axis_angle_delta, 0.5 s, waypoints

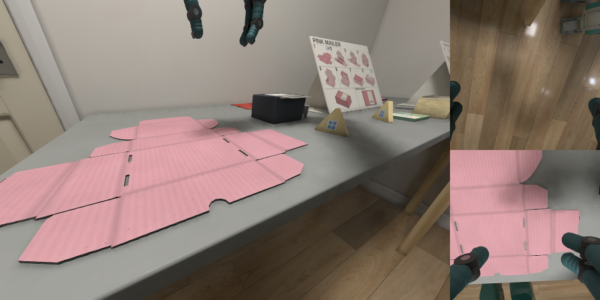R 373 -287 992, 0 1 -100, -34 -94 -1, 75, tips 0 -46 146, 12 46 147, -12 46 147. L 371 203 764, -2 1 -100, -99 13 2, 126, tips 0 76 146, 12 -74 147, -12 -74 147. Base. Head -46 25. Camera 157 -66 918, 63 -65 -42, -72 -70 0

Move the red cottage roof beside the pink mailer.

right position: -0.1 0.0 -2.0; rotation: -0.77 -0.64 -0.02 0.5; gripper: 7.5; thumb: 0.0 0.0 0.0; index: 0.0 0.0 0.0; middle: 0.0 0.0 0.0
left position: 0.2 0.0 -2.1; rotation: -0.05 -1.00 -0.01 0.7; thumb: 0.0 -0.1 0.0; index: 0.0 0.0 0.0; middle: 0.0 0.0 0.0
base: 0.0 0.0 0.0
